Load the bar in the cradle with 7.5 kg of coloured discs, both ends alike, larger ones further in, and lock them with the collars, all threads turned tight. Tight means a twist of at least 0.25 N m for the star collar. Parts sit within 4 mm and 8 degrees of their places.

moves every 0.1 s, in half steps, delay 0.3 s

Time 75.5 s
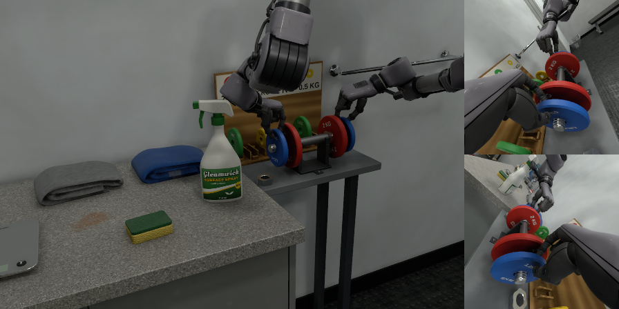C522 R584600568467592522406468490008t515530623i522561624m505545562r488542556l472540551e649544493 L527601545516595526435530430010t515472623i522438624m505455562r488457556l472459551e520534444

R524500486459558511500t501514495i499486495m500500498r500501498l500501498 L493494496460430481500m500502507r500501505l500501504
R525500489458558512500t500488503i501509503m500500503r500500503l500499502 L487494495459428483500m500501507r500501505l500501505
R538502499461558512500t499486504r500499504l500499504 L474498489460428485500m500500506r500501505l500501504
R548510505463554511500 L461504479463434485500r500501504l500501503
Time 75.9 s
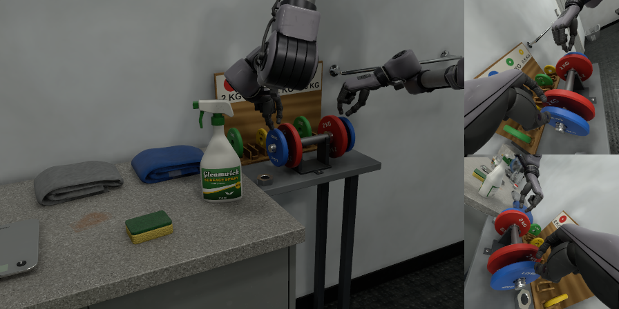C522 R587595566467594512409465524000t516542621i521553622m505544570r489541563l473538556e652542484 L526595544519597512464518408010t515471624i522436625m505456566r488458559l472460554e528534441

R541528510473540507500 L464524479472450488500i500499500r500501503l500501502
R523548512482524503500 L477546480482468494500m500500501
R504560509492512502500t500499500 L498560487491484499500
R490560506 L513560494
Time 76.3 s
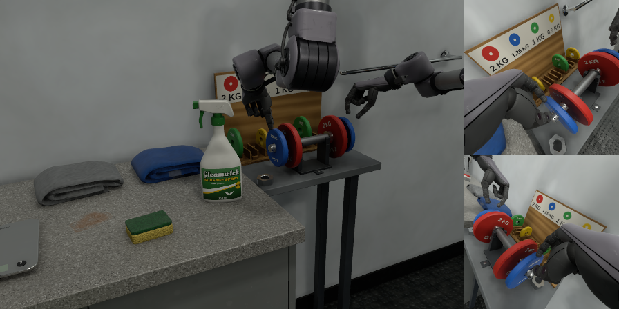C522 R594596565463593501427470562009t515530624i522564625m505544574r489540566l473537559e657541480 L522594541527596498508496400011t515472624i522436625m505457573r489459564l473462558e532535441

R474540496 L524540503
R467512490 L532514509
R469500486 L531500514
R473500486 L528498512
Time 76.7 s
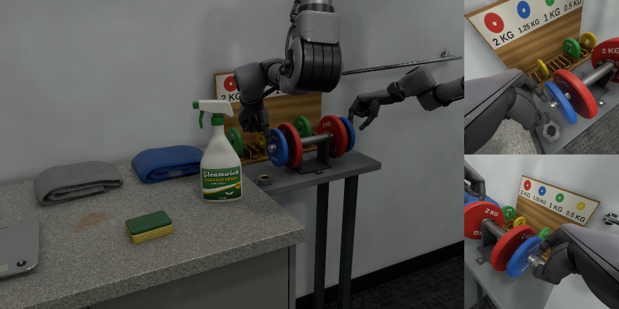C522 R595607567460592497436474572011t515528624i522564625m505544574r489540566l473537560e656542483 L520605538530595494523487403011t515472624i522435625m505457574r489460566l473462559e536537443

R477500488i500502501 L524498510
R485500491i500503501 L519500507
R490500494
Ri500503501
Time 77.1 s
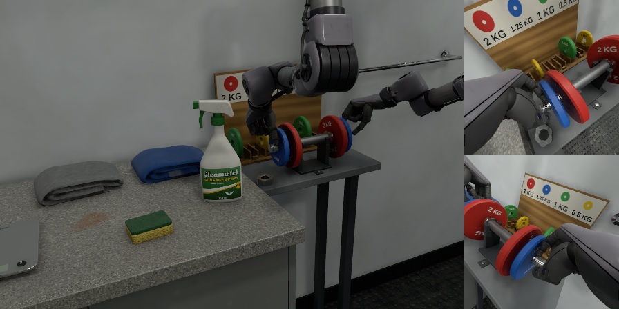C522 R589609565460592498436474572010t515528624i522563625m505544574r489540566l473537560e650542482 L526607540530595494523487403011t515472624i522436625m505457574r489460566l473462559e544538446

Ri500504501
Ri500505501 Li500498501
R498500496 L500498500
R503494499i500506501 L495492497
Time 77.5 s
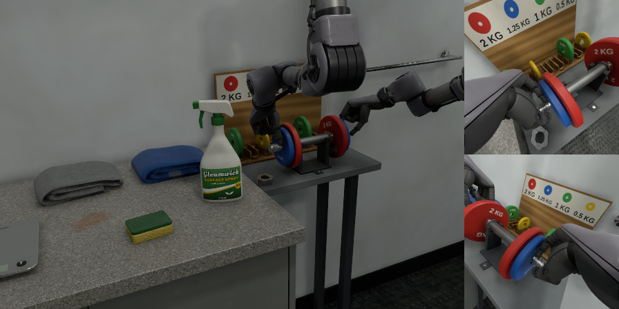C522 R588609564460592498436474572010t515528624i522562625m505544574r489540566l473537560e649542481 L528607541530595494523487403011t515472624i522436625m505457574r489460566l473462559e547538447

R507484504501496498500t500499500i500506501 L488484497502504501500i500497501
R510478518511486493500i500505501 L479478508508520510500i500498500
R510476534523472488500i500501500 L470478527518538520500i500500499
R505478554530464485500i500497499 L467484552524550526500
R498482573532462482500 L469492572527554530500
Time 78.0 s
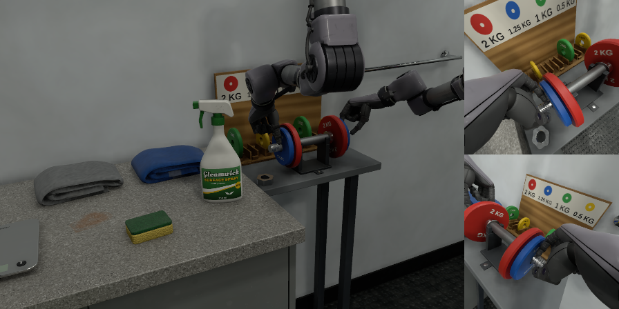C522 R589607564461592498434474571013t515528624i522568626m505544574r489540566l473537560e650542482 L526605541529596495520489403012t515472624i522434626m505457574r489460566l473462559e543538446

R489490593532462482500 L481498591527554530500
R481496603532462482500i500499500 L496504600527552530500
R475500609531462483500 L508506605526550527500
R474502610529464482500 L512508605526550527500
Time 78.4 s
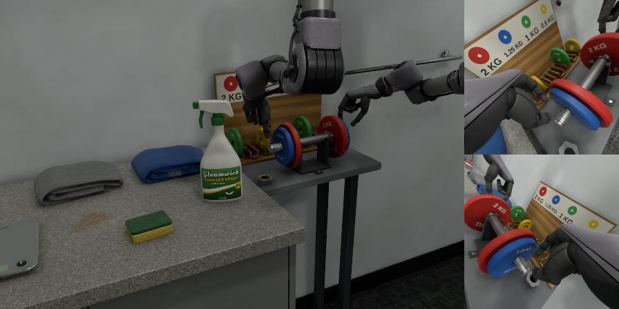C522 R590603575470595508418470549013t515528624i522566625m505544574r489540566l473537560e651543491 L520603551512599503490504401012t515472624i522434625m505457574r489460566l473462559e537540451

R476504607529466482500 L510504601525550529500
R480504597531466483500 L508502593525550529500
R485504568524470486500 L502502564521542524500
R493504535518478490500 L498504534516530516500
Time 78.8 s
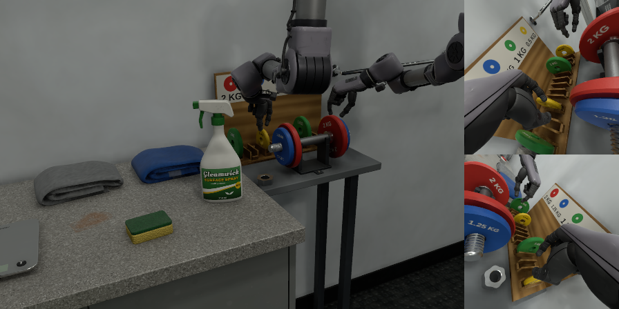C522 R585603598478595523405474518012t515527624i522565625m505544574r489540566l473537560e646543515 L520604573496598520453516413012t515472624i522434625m505457574r489460566l473462559e536544470

R498504511510488494500 L499504509508516510500
R499502502
L500500500
hold
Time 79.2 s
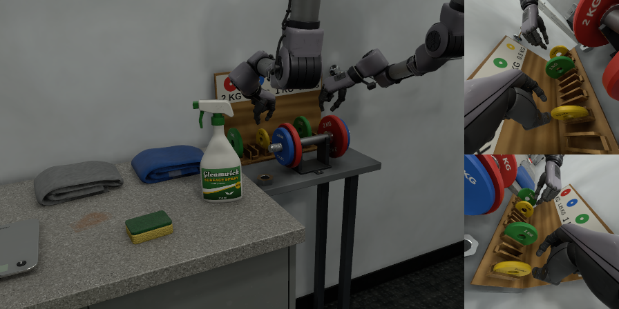C522 R582604614481592535402483493012t515527624i522565625m505544574r489540566l473537560e642539532 L520604588488592537427517434012t515472624i522434625m505457574r489460566l473462559e534544483

hold
hold
R501500498
hold
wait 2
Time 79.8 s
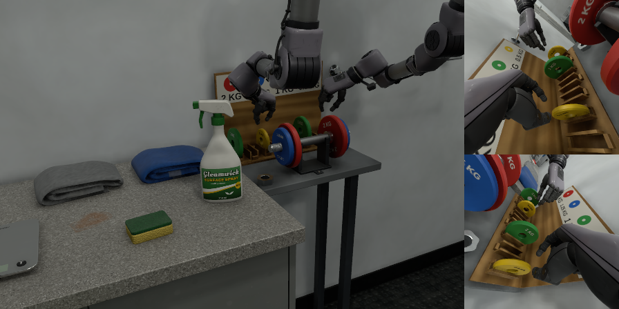C522 R582604614481591536402483491012t515527624i522565625m505544574r489540566l473537560e642538533 L520604588487591539425516436012t515472624i522434625m505457574r489460566l473462559e534544483

R500514500 L500514500
R501528498 L502528501500502500500
R501542498 L502540501
R502546501t500501500i500499500 L502546501t500498500
R499538502t501503499i500497499 L503540499t500499500
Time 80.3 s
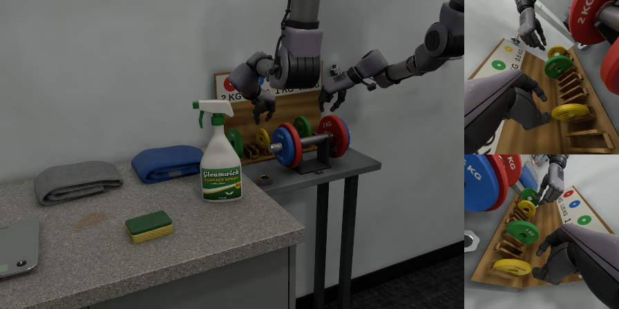C522 R582605614481591536402483491012t515527624i522565625m505544574r489540566l473537560e642538533 L520605588487591538425516436012t515472624i522434625m505457574r489460566l473462559e534544483

R500524500t501512497i499488497m500500498r500500498l500500498 L502524501t500492498i499507498m500500499
Rt500502500i500499500m500500501r500501500l500500499 L500510500t500499500i500500501m500500501
Rt500507498i499494498m500500499r500500499 Li500500501
Rt501509498i499491497m500500497r500500497l500500498 Lt501492498i500507498m500500499r500500499l500500499
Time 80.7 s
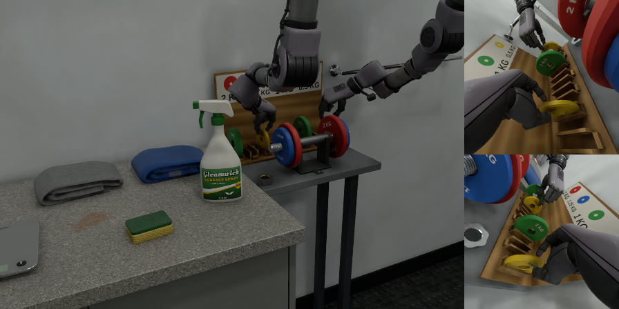C522 R582614614481591536402483491011t515528624i522564625m505544574r489540566l473537560e640536537 L521614589487591539424516437010t515471624i522434625m505457574r489460566l473462559e533544487

Rt501510497r500500497 Lt500501500i500501500m500499500r500500501l500500501
Rt502512496i499488495m500500497r500500497l500500497 Li500501500l500500501
Rt503525489i498476488m500500497r500500497 Lt500496499i500504499
R500500500t506536479i497465477m500500497l500500498 Lt502476491i498522490m500500497r500500497l500500498
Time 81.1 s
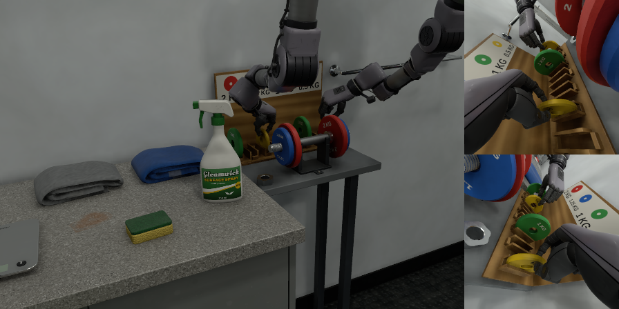C522 R582615614481591536402483491001t515535623i521558624m505544572r489540565l473537558e640536538 L521615589487591539424516437005t515468624i522438625m505457574r489460565l473462559e533543487

R500500500t506536479m500500497r500500497l500500498 Lt505462481i497535479
Rt508537479i497464476m500500497r500501497l500501498 Lt506461478i497536476m500500497l500500497
Rm500500497l500501498 Lm500500497r500500497l500500498
Rm500500497r500501498l500501498 Lt508462478i497536476m500500497l500500498
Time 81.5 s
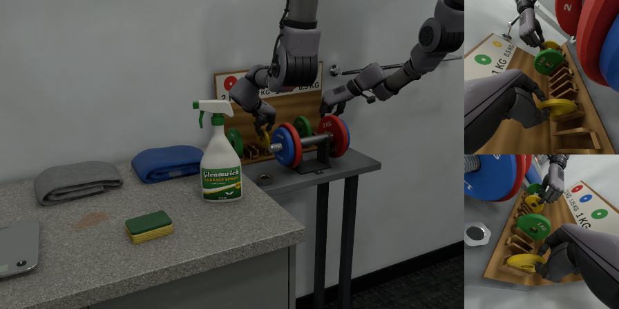C522 R582615614481591536402483491000t514537622i521557624m505544568r489540560l473537555e640536538 L521615588487591539424516437000t515464623i521442624m505456574r489460566l473462559e533543487

R501502503m500501498r500501498 L499500502m500500497r500500497l500500498
R499504502 L499502502m500500497r500500497l500500498
R499506502i497463475m500501499r500501499l500501499 L499504502
R500508500 L500506500500500500500i497537475m500500497r500499497l500499498
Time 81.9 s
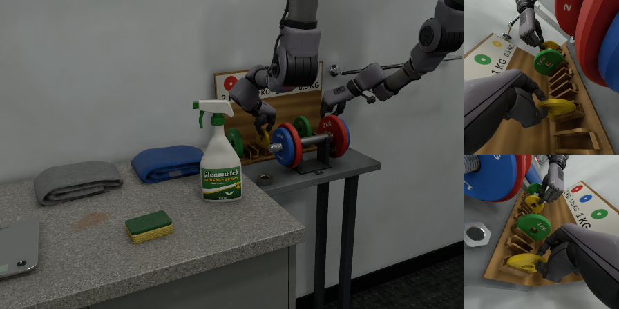C522 R582615614481591536402483491000t513538622i521557624m505544564r488541557l473538553e640536538 L521616588487591539424516437000t513462622i521443624m505456569r489460561l473462556e533543487

hold
Lt510464479m500500497l500499498
R502504497 L502502497m500499498r500499499l500499498
R502498497 L501496498
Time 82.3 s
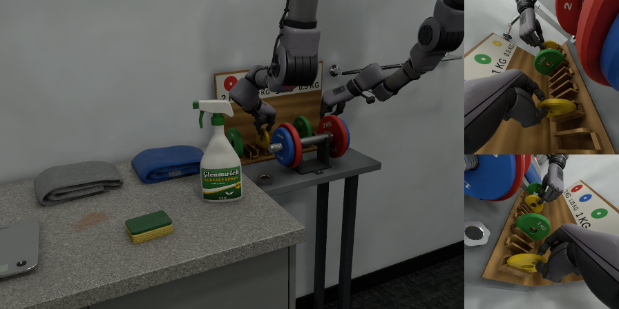C522 R582616614481591536402483492000t513539622i521557624m505545563r488542556l472539551e640536538 L521616589487591539425517436000t512461622i521443624m505456565r488459558l473462553e533543487

R501494498 L501492498
R500486500 L500486500
R499474502 L499472502
R500462500 L499460502
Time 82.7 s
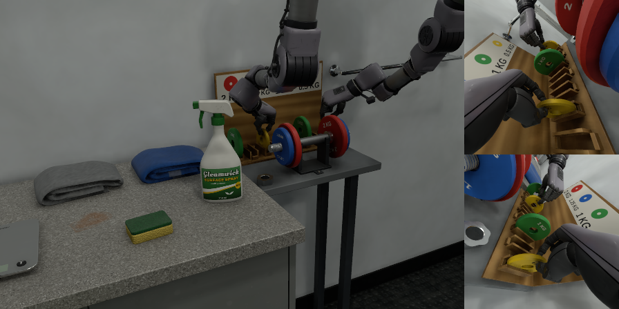C522 R582615614481591536402483492000t513539622i521557624m505545563r488542556l472540551e640536538 L521616589487591539425517436000t513462622i521443624m505455563r488458556l472461551e533544487

R502452492498498499500 L496452491497500498500
R507450476 L491444472493500496500
R514460453497500498500t510536479l500501500 L481454442490500497500
R520480431 L471470420490500497500t511463478r500499499l500499500
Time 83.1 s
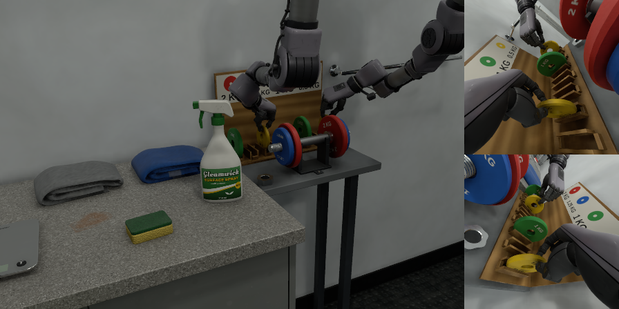C522 R582611613481591536402483491000t513538622i521557624m505545563r488542556l472540551e641537535 L521611588487591539425517436000t513462622i521443624m505455563r488458556l472461551e533544485

R524492424496500500500 L467480406489502496500
R522498427496500500500t515535479 L467482406490502497500
R522498432497500498500 L471484408489500496500t513464478
R523502425497498498500 L479492406487500495500
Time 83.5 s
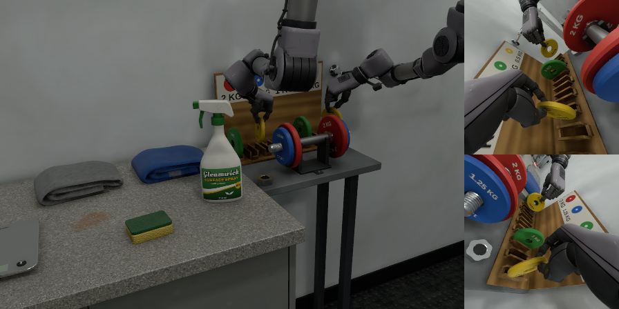C522 R585604604483592535402485492000t509539621i521556623m505545563r488542556l472540551e645542522 L517602577490594533425515435000t511461622i521443624m505455563r488458556l472460551e529543474

R525504419494500499500 L498506406487500495500
R523502418 L516518414488500493500
R520500426497500498500t515536478 L526524432490500494500
R514500448 L524522459492500498500t514464478i497537474
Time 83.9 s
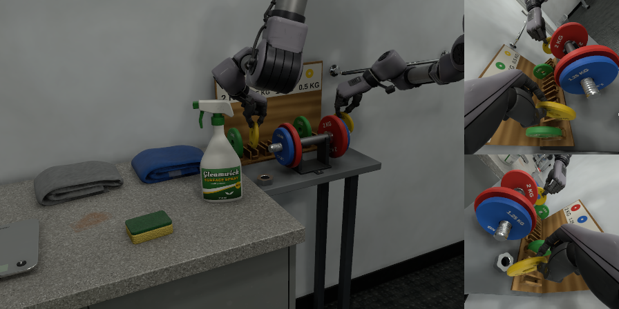C522 R590604588484593532401486492000t510539622i521556623m505545563r488542556l472540551e650544507 L512600557493597525425511435000t511461622i521443624m505455563r488457555l472460551e518538456

R506496478498500499500 L516510484
hold
hold
hold
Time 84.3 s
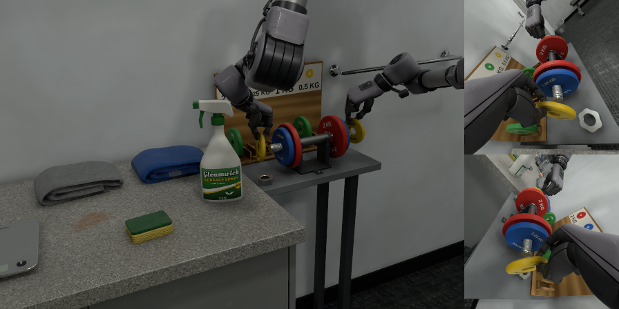C522 R595605573485594529401486492000t512538622i521556623m505545563r488542556l472540551e654544493 L516604542496598518426509434000t511461622i521443624m505455563r488457555l472460551e519535446

hold
hold
L497498501t515463478i498538474
hold
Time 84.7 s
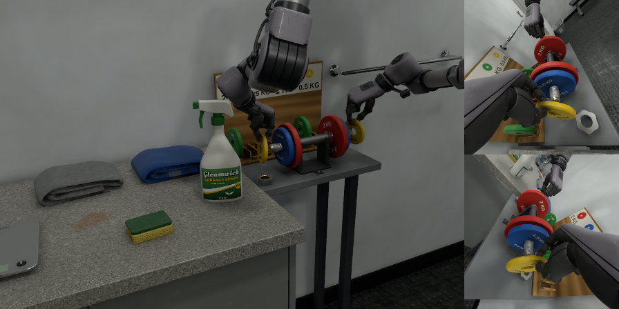C522 R595605572485595529401486492000t513538622i521557624m505545563r488542556l472540551e654544492 L517605541496598518426509434000t512461622i521443624m505455563r488457555l472460551e519535445

Rt514537477i498463474
hold
hold
R495498497499506502500 L505500503498508499500t507462478i498539473
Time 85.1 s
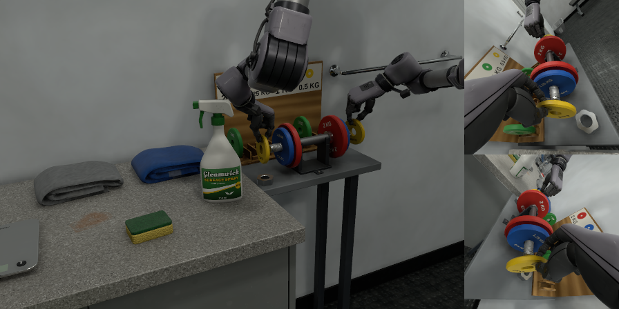C522 R595605572485595529401486492000t513538622i521557624m505545563r488542556l472540551e654544492 L517605541496598518426509434000t515462623i521443624m505455563r488457555l472460551e519535445

R490500497497512505500t508538478 L510500506499514497500
R483502493498516508500 L514498508501516498500
R480500491498514508500 L517498510502514497500
R478498489498508508500t505538477 L520498509501510494500t505462477
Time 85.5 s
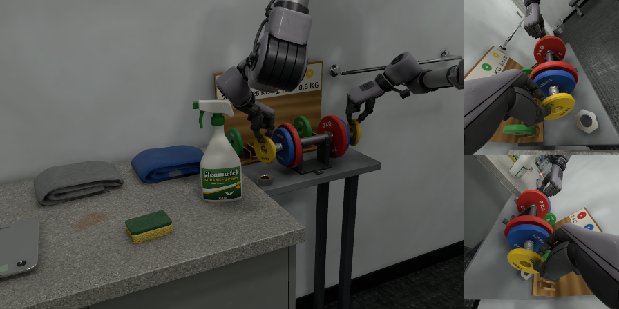C522 R594605572485595529401486494000t519537623i521557624m505545563r488542556l472540551e653544492 L517605541497598517424509435000t520463623i521442624m505455563r488457555l472460551e519535446

R482496494497502510500 L518498508502504492500
R484500495493500517500 L515500506507500483500
R490500497489500522500 L507500504509498477500
R492500498489500522500 L502498501508500479500
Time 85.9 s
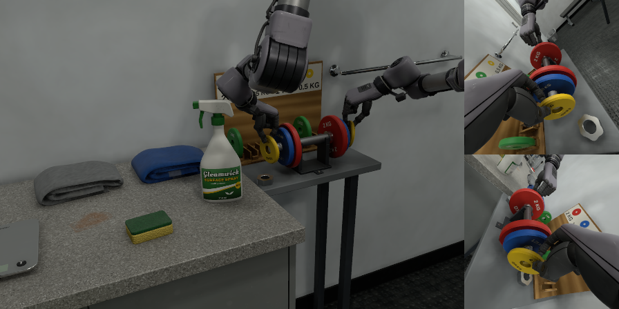C522 R591605570483594528402481503000t519537623i521557624m505545563r488542556l472540551e651543488 L521606543501598519418511443000t519463623i521442624m505455563r488457555l472460551e520536449

R496504500493500517500t508528486i498470482 L503502502507500483500t507471486i498531482
R497504501497500510500t503510497i499489496 L501502503504500489500t503489496i499511495
R498502499t501499500i500501500 Lt501500500i500499500
Lt500501500
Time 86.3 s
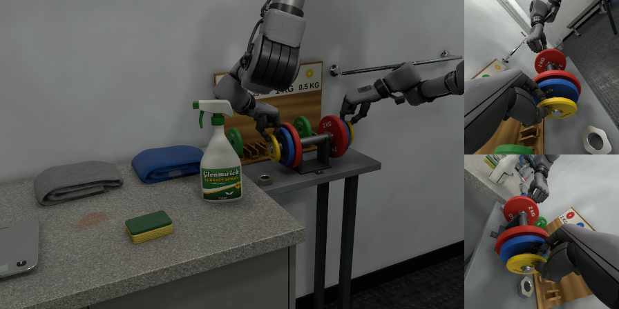C522 R588605569470593523405468505000t514538622i521557624m505545563r488542556l472540551e651543490 L523606544513596524421525444000t515462623i521442624m505455563r488457555l472460551e516535450

Rt501499500i500501500
Ri500501500 Lt501500500i500499500
R500500500t501500500 L501498498t501500500
R501488498t502501499 L501488498t501500499
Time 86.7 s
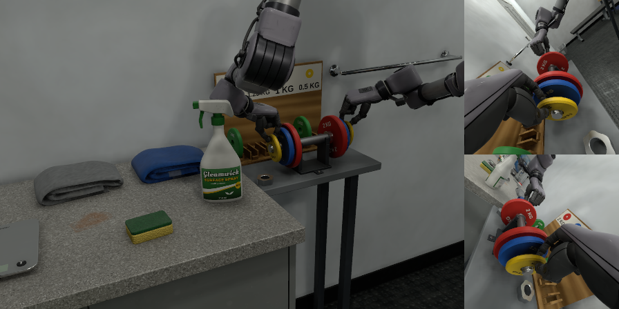C522 R588606569466592521407464505001t513536623i521558624m505545563r488542556l472540551e651544491 L523606545518595526422530445001t515464623i522441625m505455563r488457555l472460551e514535450

R499476497498502499500 L500476500497496501500i500498500
R502470497493508500500t502502499i500501499 L500468500492484498500
R506470497486518504500t501497502i500503501m500498512r500498510l501497508 L499468497485468494500i500499499
R513480494478528506500t501501501i500499500m500498511r500498509 L497478494474450489500t500503501i500499500m500502511r500503511l501503508
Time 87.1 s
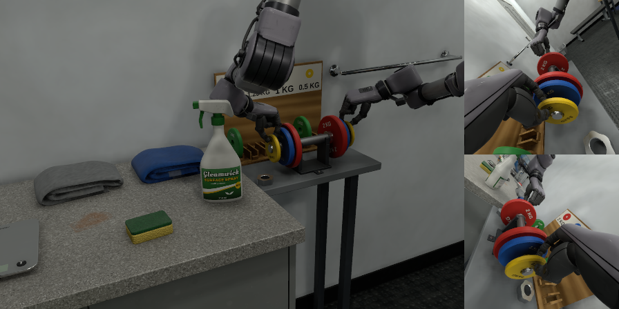C522 R588605569466592521407464505003t514534623i522559624m505545563r488542556l472540551e651544491 L524605544518595525422530445003t515466623i522440625m505455563r488457555l472460551e513534450

R515492490473536507500t500507499i499491498m500499506r500499505l500499504 L497488494466436487500t500497500i499505499m500502510r500503509l501503507
R516496493470538508500t501516495i498483494m500500497r500501498l500501498 L496494495464428486500t499504502i500496502m500501509r500502508l500502507
R518498492469538509500t499495501i500505501m500500502r500500502l500500501 L494496494464428486500t500503501i500497501r500500503
R525500496467540508500i501510503l500499503 L485496491462426487500t500504501i500497501
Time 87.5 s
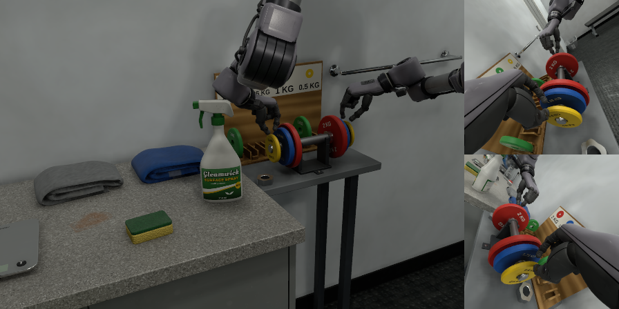C522 R589599568466593516409463520004t515533624i522561625m505543572r489540563l473538557e653543487 L523599544518597518437525426003t515465622i522439624m505456565r488458558l472461553e515533444

R531504499470538508500 L476500486463430488500
R536514510474534505500t500496501m500501501 L470512480467436490500
R536530514478528506500 L469528477473448491500
R516544512486516504500 L487546483484470495500
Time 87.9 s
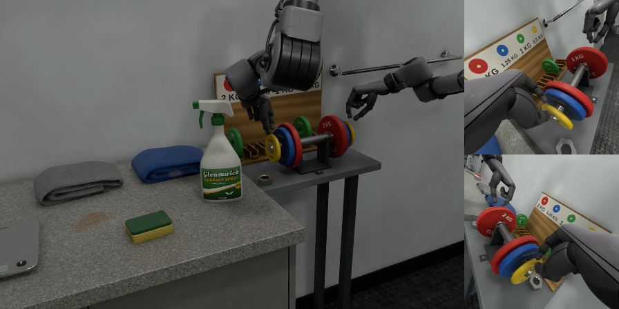C522 R594599566463593503424468556004t515533624i522560625m505543574r489540565l473537559e657541482 L521598541524597501492503400007t515469624i522437625m505457574r489460566l473463560e528535441

R491552504 L509552493
R473534495 L526534504499498502500
R469512489 L531512511
R470500487 L531502511
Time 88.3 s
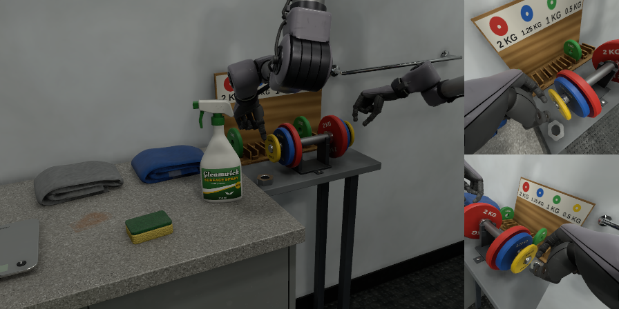C522 R599606568460592497435474572007t515531624i522562625m505544574r489540566l473537560e658542484 L517604537531595494522487403007t515469624i522437625m505457574r489460566l473463560e532536442

R474498489 L528500512
R478500489i500502501 L522498511
R485500494 L517498507
R490500497 Li500499501
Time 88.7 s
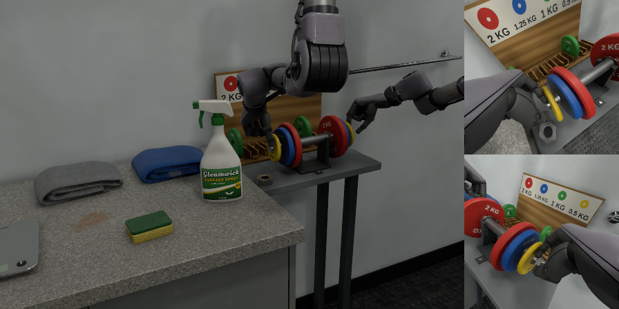C522 R593609567460592497435474572007t515531624i522561625m505544574r489540566l473537560e654542483 L522607539530595494523487403007t515469624i522438625m505457574r489460566l473463560e539537444

hold
R498500499500500500500i500503501 Li500498501
Ri500504501
R501498498
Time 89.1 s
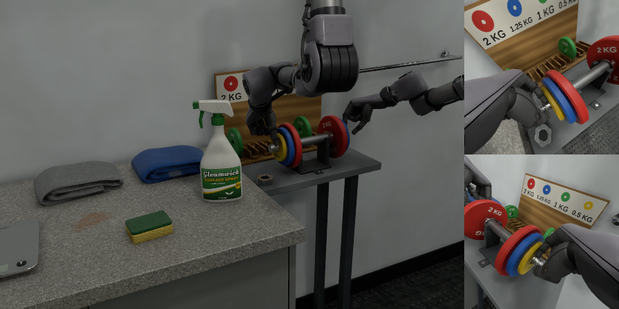C522 R590609565460592497435474572007t515531624i522560625m505544574r489540566l473537560e651542482 L525607540530595494523487404006t515469624i522439625m505457574r489460566l473463560e543538446

R506490501i500505501 L495492497i500497500
R517482507502500501500t500499500i500506501 L490482494t500502500i500495500
R532476512506502506500t500495500i500507500 L491482492t500505500i501493500
R547472514511504509500t500492500i500506499 L496490491t500508500i501492500
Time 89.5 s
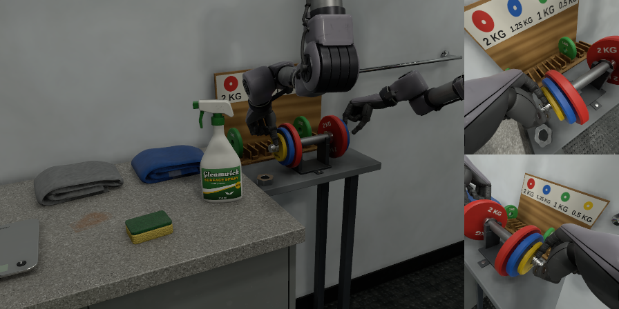C522 R590609565460592497435474572007t515531624i522561625m505544574r489540566l473537560e651542482 L525607540530595494523487404006t515469624i522439626m505457574r489460566l473463560e543538446

R572460524520510514500t500490500i500507499 L501496491t500510500i501491500
R592450536529518517500t500489500i501509500 L502496492t500511500i501491500
R603448549533528510500t500489500i501510500 L502496492t500512500i501490500
R604454557535536500500t500491500i501508500 L502496492t500509500i501492500
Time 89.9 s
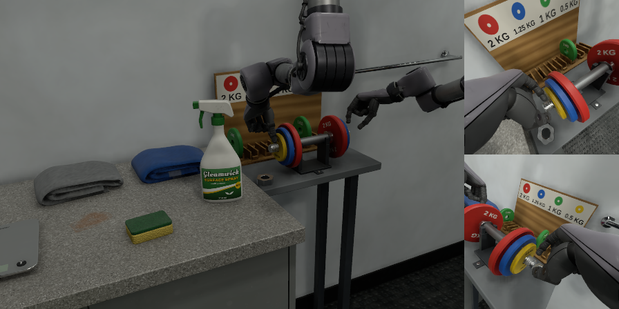C522 R596604567457590502437469572015t515526624i522569626m505544574r489540566l473537560e656541481 L524604539530595494523487403014t515474624i522432626m505457574r489460566l473463560e541537444

R601466562532544489500 L500494493
R595480559526550480500 L502494492
R580496545515548474500i500501500 L501494491
R569508532507542469500 L501496491
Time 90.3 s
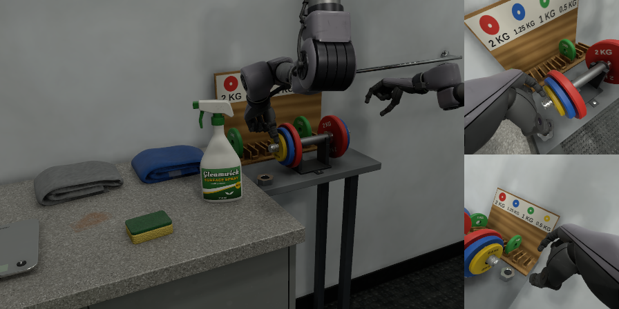C522 R616593578453584529453449572033t515514624i523580626m505544574r489540566l473537560e667538476 L524603537530595494523487403034t515487624i523420626m505457574r489460566l473463560e541536442

R560516520499536467500 L502496492
R555518514494532466500 L502494492
R543518507491524472500e481502500 L501496494
R531514502491516476500e478504501 L500498496
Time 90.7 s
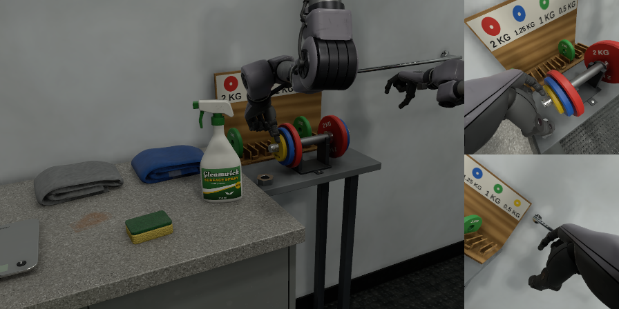C522 R635591589480584550468446578037t515511624i524582625m505544574r489540566l473537560e665538473 L525602535530595494523487403036t515489624i524418626m505457574r489460566l473463560e541535440

R528514500490512478500e469504501 L502498497
R523518500487512478500 L500496496
R530528497479510469500 L501496494
R538536495471506462500 L502496492
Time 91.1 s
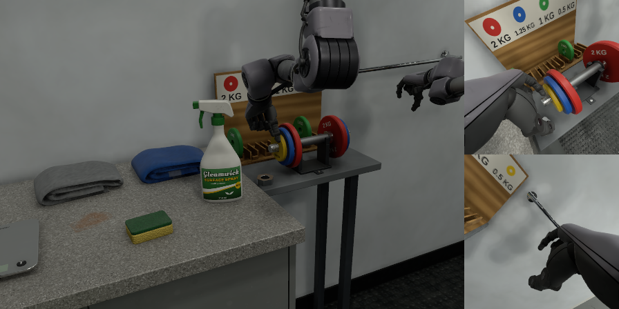C522 R647595590509588546473457586037t515511624i524582625m505544574r489540566l473537560e658538472 L525601534530595494523487403036t515489624i524418626m505457574r489460566l473463560e541534438

R534540494465496461500 L501494491
R528542496461486463500 L502494492
R515542495461474472500 L502496492
R497538489463466485500 L502496492
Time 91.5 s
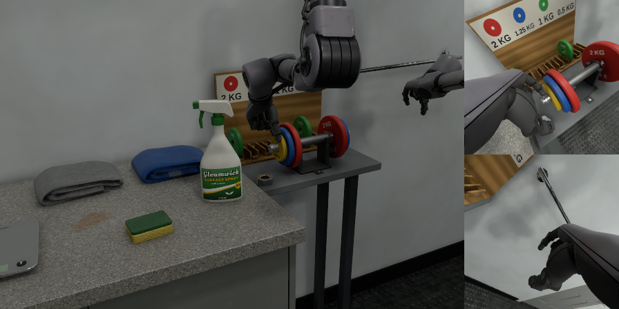C522 R653601589528590533471475592037t515511624i524582625m505544574r489540566l473537560e655540475 L525600533530595494523487403036t515489624i524418626m505457574r489460566l473463560e541534437

R469534474463458499500 L502496492
R438528459464454514500 L502494492
R410512444469454526500 L501494491
R391498433472456535500 L501496491
